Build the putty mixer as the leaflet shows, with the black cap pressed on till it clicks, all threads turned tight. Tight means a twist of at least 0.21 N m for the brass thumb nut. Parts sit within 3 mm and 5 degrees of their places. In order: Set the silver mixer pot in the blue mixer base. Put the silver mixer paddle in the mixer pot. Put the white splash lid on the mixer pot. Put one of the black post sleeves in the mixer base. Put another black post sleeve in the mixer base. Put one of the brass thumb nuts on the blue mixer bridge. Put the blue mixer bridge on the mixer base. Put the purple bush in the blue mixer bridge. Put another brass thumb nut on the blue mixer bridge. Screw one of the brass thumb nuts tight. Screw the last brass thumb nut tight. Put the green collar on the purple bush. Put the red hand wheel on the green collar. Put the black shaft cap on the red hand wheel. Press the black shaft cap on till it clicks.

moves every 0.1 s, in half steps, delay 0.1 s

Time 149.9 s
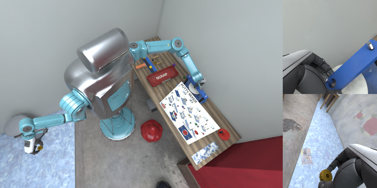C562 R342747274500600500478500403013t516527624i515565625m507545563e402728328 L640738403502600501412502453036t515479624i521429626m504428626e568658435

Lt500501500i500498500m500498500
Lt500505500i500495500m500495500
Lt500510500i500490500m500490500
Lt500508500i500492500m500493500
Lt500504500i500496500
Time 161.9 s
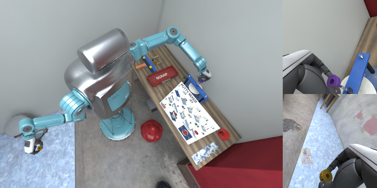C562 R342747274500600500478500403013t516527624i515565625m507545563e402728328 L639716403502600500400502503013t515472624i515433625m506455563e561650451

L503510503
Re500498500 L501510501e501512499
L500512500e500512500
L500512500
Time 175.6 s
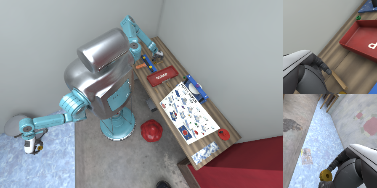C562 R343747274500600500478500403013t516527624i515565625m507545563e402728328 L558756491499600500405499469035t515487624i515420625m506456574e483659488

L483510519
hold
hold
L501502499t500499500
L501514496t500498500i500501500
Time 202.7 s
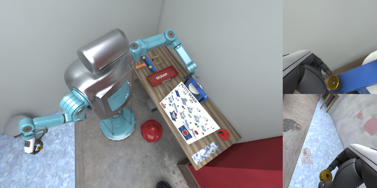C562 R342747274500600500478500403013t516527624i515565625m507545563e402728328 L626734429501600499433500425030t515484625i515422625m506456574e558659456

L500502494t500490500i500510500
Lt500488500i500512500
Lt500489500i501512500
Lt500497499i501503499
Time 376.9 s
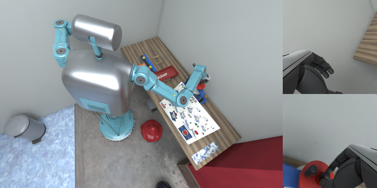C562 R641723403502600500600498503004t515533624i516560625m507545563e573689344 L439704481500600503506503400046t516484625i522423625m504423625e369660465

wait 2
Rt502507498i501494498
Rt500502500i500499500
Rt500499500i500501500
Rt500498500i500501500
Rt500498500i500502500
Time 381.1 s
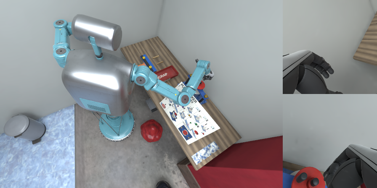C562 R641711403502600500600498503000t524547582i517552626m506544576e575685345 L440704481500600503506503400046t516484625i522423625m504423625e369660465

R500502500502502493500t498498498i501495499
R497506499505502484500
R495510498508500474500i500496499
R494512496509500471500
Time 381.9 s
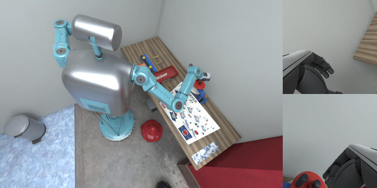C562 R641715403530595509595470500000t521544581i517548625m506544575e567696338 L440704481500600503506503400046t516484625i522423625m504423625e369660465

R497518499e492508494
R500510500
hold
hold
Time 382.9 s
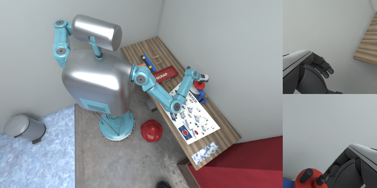C562 R640720403533594510594467500000t521544581i517548625m506544575e564699337 L440704481500600503506503400046t516484625i522423625m504423625e369660465

R500518500
R500524500
R499528498
R499532498i500498499
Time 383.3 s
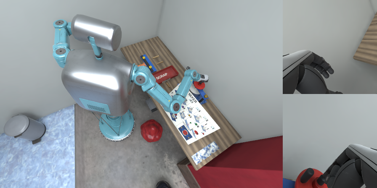C562 R641720403534593510594466500000t521544581i517550625m506544575e563699337 L439704481500600503506503400046t516484625i522423625m504423625e369660465

R499538498
R499540498
R499544498498500505500i500499500
R501546497i500499500
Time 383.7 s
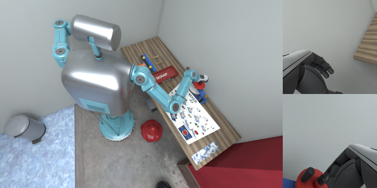C562 R640721403535593511593465499000t521544581i517551625m506544575e563700337 L439704480500600503506503400046t516484625i522423625m504423625e369660465

R501546497
R501548497i501495498
R503550497i501493498
Ri501494498
R501552497i501492497
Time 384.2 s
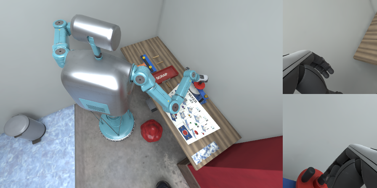C562 R640721403536593511593464500000t521544581i517551625m506544575e562700337 L439704480500600503506503400046t516484625i522423625m504423625e369661465

Ri501494498
Ri501493498
Ri501494498
Ri501492497
hold
Ri501493497
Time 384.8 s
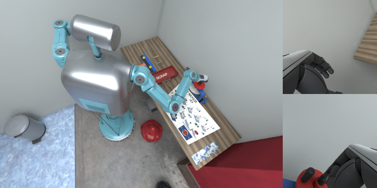C562 R641721403536592511593463500000t521544581i517549625m506544575e562700337 L439704480500600503506503400046t516484625i522423625m504423625e369661465

R499546498
R499536498
R497520499i501494498
R497498497i501494498
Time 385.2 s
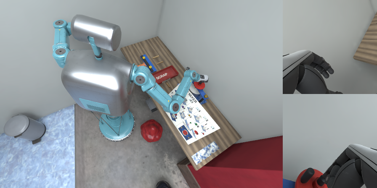C562 R641721403535593511594465500000t521544581i517547624m506544575e563700337 L439704481500600503506503400046t516484625i522423625m504423625e369661465

R497468497497500510500
R496434495495500510500i501496498
R494412496496500512500i500499500e535454509
R494408494494500519500i499504501
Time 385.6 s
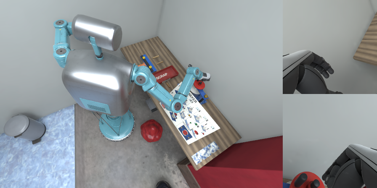C562 R640712402529595508596471500000t521543580i518543623m506544575e565697338 L439704481500600503506503400046t516484625i522423625m504423625e369660465

R492412490492500526500
R491414486489500529500
R489424487489498529500i500501500
R490442491490498527500i500499500
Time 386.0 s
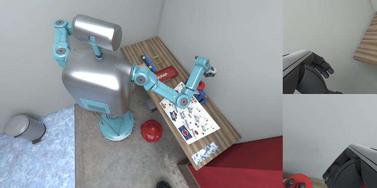C562 R638694399512599502599488502000t521544581i517547624m506544575e574686342 L440704481500600503506503400046t516484625i522423625m504423625e369660465

R494464494494500519500
R499484496496500508500
Ri500501501
hold
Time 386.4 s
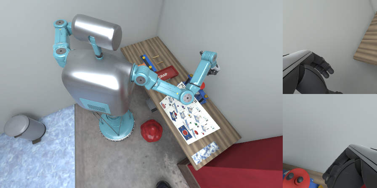C562 R636688398501600498600499503000t521544581i517546624m506544575e578678345 L440704481500600503506503400046t516484625i522423625m504423625e369660465

hold
hold
R500502500
R500504500
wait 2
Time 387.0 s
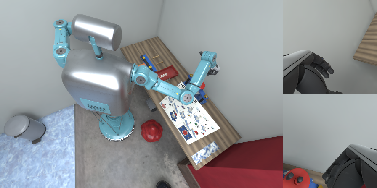C562 R636688398501600498600499503000t521544580i518546624m506544575e578678345 L440704481500600503506503400046t516484625i522423625m504423625e369660465

hold
Rt500500501i499504501
Rt499500513i498517504m500500509
Rt497485536i499534505m499508529
Rt495457542i503551501m498536546
Rt495447529i503545497m498558540
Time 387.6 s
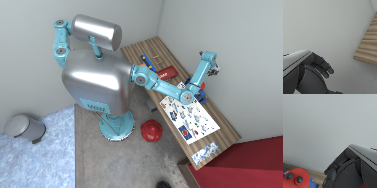C562 R636688398501600498600499503003t519539604i516568629m505546594e578678345 L440704481500600503506503400046t516484625i522423625m504423625e369660465

Rt497459510i505529495m499546522
Rt499479499i503512497m500529504
Rt500492498m501514500
hold
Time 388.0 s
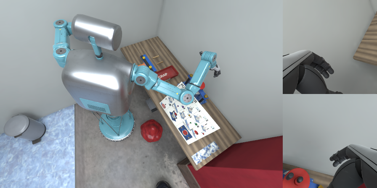C562 R636688398501600498600499503096t515491624i521605624m504600626e578678345 L440704481500600503506503400046t516484625i522423625m504423625e369660465

hold
hold
hold
Rm500500499
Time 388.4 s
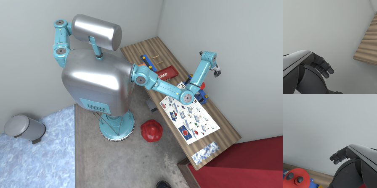C562 R636688398501600498600499503096t515488623i521606624m504606626e578678345 L440704481500600503506503400046t516484625i522423625m504423625e369660465

hold
hold
hold
hold
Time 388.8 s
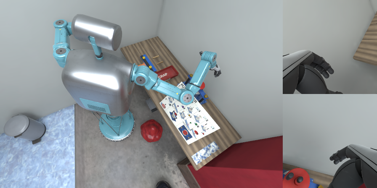C562 R636688398501600498600499503096t515488623i521606624m504606625e578678345 L440704481500600503506503400046t516484625i522423625m504423625e369660465

done
